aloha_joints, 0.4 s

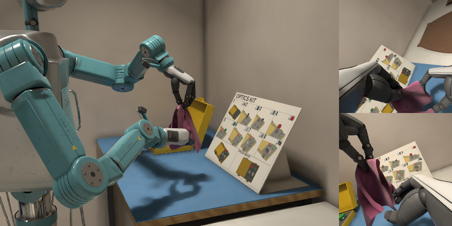R joints 28 25 -55 111 1 -39 109, 468 44 156, 18 89 -43, 98 -21 0, 28, tips 15 26 124, 21 68 126, 4 69 125. L joints 71 27 -56 111 48 -92 45, 495 70 268, 0 0 -100, -93 37 0, 0, tips 15 -40 125, 21 -53 126, 5 -51 125. Torso joints 380. Base. Camera 249 -1112 480, 16 97 -19, 98 -17 -3
[1.231, 0.473, -0.982, 1.933, 0.842, -1.609, 0.778, 0.00, 0.015, -0.040, 0.125, 0.021, -0.053, 0.126, 0.005, -0.051, 0.125, 0.488, 0.430, -0.958, 1.939, 0.017, -0.682, 1.900, 0.29, 0.015, 0.026, 0.124, 0.021, 0.068, 0.126, 0.004, 0.069, 0.125, 0.380, 0.000, 0.000, 0.000]

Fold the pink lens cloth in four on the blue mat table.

[1.231, 0.473, -0.982, 1.934, 0.842, -1.609, 0.778, 0.00, 0.018, -0.069, 0.113, 0.019, -0.032, 0.117, 0.005, -0.042, 0.121, 0.490, 0.426, -0.958, 1.938, 0.018, -0.687, 1.899, 0.18, 0.015, 0.031, 0.124, 0.021, 0.061, 0.126, 0.004, 0.064, 0.125, 0.380, 0.000, 0.000, 0.000]
